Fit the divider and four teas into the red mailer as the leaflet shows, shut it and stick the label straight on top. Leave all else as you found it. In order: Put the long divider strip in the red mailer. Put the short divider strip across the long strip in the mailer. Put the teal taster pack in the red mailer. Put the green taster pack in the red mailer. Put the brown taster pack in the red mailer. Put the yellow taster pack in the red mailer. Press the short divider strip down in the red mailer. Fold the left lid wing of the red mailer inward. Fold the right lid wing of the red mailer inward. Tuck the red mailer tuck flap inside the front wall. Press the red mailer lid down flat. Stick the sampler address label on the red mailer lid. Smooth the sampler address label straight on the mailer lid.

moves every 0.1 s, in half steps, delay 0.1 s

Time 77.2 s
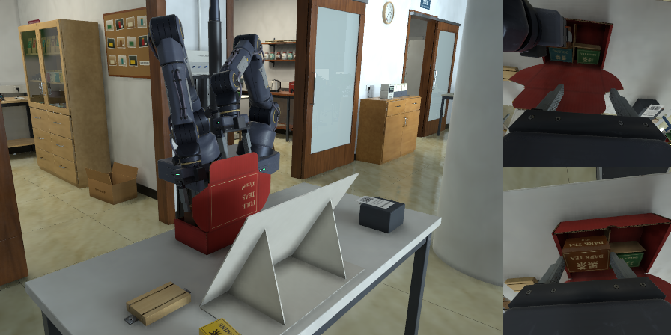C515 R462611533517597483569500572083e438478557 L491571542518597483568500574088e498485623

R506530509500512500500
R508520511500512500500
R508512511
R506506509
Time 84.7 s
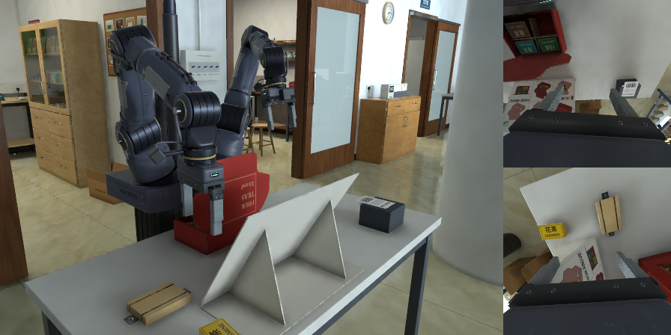C515 R473579429500600500441500581108e428490487 L525551562515597480580500560088e501476649

B506467499
L503500508498500500500 B504477500
B502489500
hold
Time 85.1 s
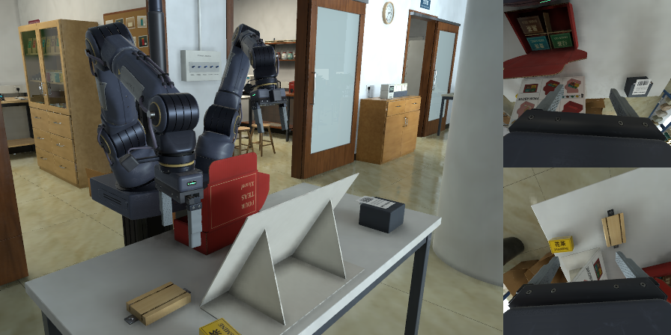C515 R468579421500600500441500581108e423490479 L519551553515597480580500560088e496476642

hold
hold
L496498499
hold
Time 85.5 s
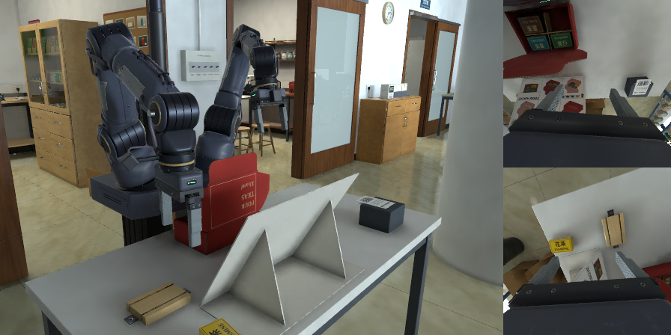C515 R468579421500600500441500581108e422490478 L519551554515597479580500560088e496476641

hold
hold
R509514492
R523532482
R537554469
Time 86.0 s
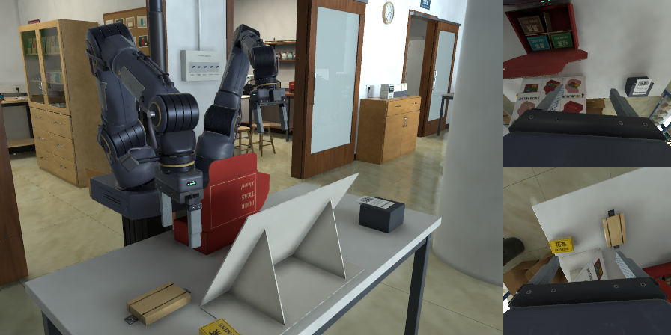C515 R469581420500600500441500581108e425493476 L519551554515597479580500560088e496476641

R548568462
R554576457
R554576457
R546566462
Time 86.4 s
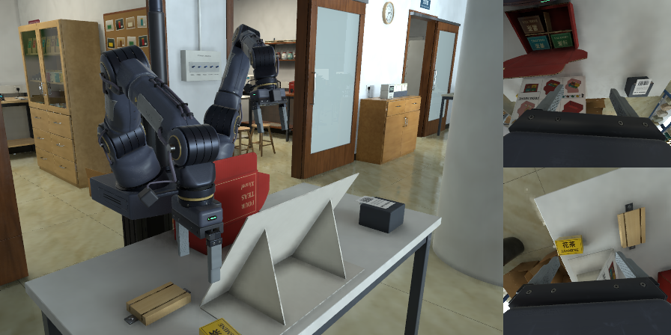C515 R480596411500600500441500581108e436510467 L519551554515597479580500560088e496476641

R539558469
R529542477
R518526485
R509510492
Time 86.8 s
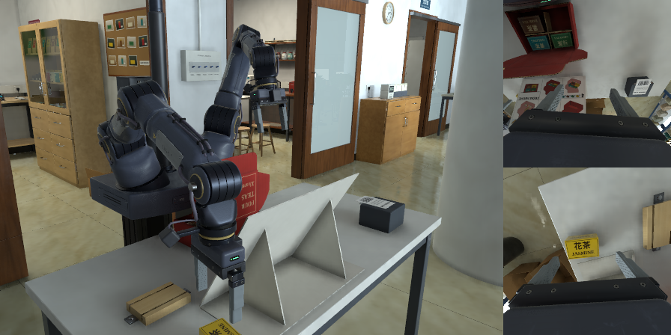C515 R488608404500600500441500581108e443524463 L519551554515597479580500560088e496476641

R502502500
hold
hold
hold
R500524502500498500500
